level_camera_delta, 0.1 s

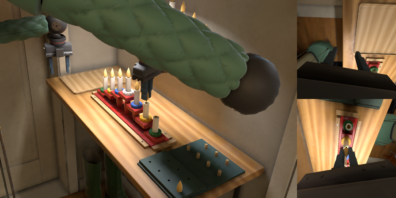R 19 529 1032, 0 100 0, -58 0 -81, 14. L -360 578 1329, 0 100 0, 92 0 38, 56. Base. Camera 684, 2 47 88, 100 -5 0

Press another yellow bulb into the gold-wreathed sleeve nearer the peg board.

R501500500500500500486 L500500500 B500500500
